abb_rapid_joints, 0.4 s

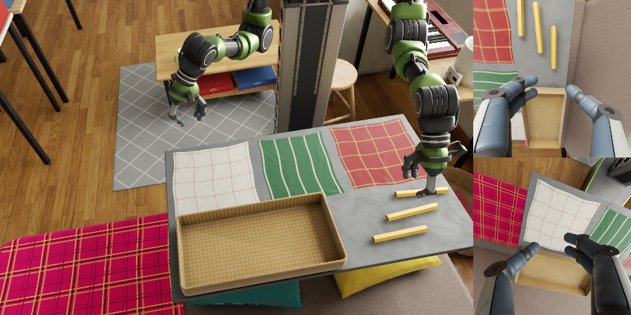R joints 34 3 118 -16 -84 -156, 442 -475 298, -1 0 -100, -49 87 1, 38, tips 0 -28 145, 12 26 147, -12 27 147. L joints -11 35 71 -10 -67 -166, 747 126 299, -1 0 -100, 100 5 -1, 44, tips 0 31 145, 12 -30 146, -12 -30 146. Torso joints 794. Base. Camera 1279 -329 1115, -63 -1 -78, 5 100 -5
T_ROB_R: MoveAbsJ [33.6,2.6,117.7,-16.2,-84.0,-156.5], vmax, fine, tool0;
T_ROB_R: g_MoveTo 37.7;
T_ROB_R: Set_thumb [0.0,-28.3,145.4];
T_ROB_R: Set_index [11.5,26.5,146.8];
T_ROB_R: Set_middle [-11.5,26.5,146.8];
T_ROB_L: MoveAbsJ [-10.7,35.4,71.2,-9.7,-67.1,-166.1], vmax, fine, tool0;
T_ROB_L: g_MoveTo 43.9;
T_ROB_L: Set_thumb [0.0,30.9,145.5];
T_ROB_L: Set_index [11.5,-30.1,146.5];
T_ROB_L: Set_middle [-11.5,-30.1,146.5];
Set_torso [793.8];
Set_base [0.0,0.0,0.0];

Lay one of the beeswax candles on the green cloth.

T_ROB_R: MoveAbsJ [31.2,3.6,116.4,-18.2,-84.4,-154.8], vmax, fine, tool0;
T_ROB_R: g_MoveTo 37.6;
T_ROB_R: Set_thumb [0.0,-28.0,146.1];
T_ROB_R: Set_index [11.5,26.7,146.9];
T_ROB_R: Set_middle [-11.5,26.7,146.9];
T_ROB_L: MoveAbsJ [-9.5,37.5,66.0,-8.6,-64.6,-166.9], vmax, fine, tool0;
T_ROB_L: g_MoveTo 44.0;
T_ROB_L: Set_thumb [0.0,30.9,146.1];
T_ROB_L: Set_index [11.5,-30.4,147.0];
T_ROB_L: Set_middle [-11.5,-30.4,147.0];
Set_base [13.3,32.5,5.3];
